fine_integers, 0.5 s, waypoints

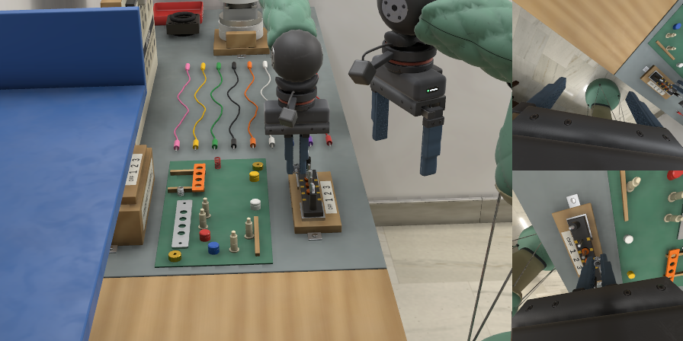R 629 -106 82, 1 0 -100, 92 -39 1, 12. L 630 226 265, 0 0 -100, 0 -100 0, 110. Camera 1232 1107 790, -35 -81 -47, -91 41 -2
62928,-10624,8201,26147,17337,80,1187,63028,22554,26529,-31409,-18,32,11000

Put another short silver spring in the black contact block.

59871,-11322,7879,26179,17347,-28,938,63046,22518,26539,-31409,-12,44,11000
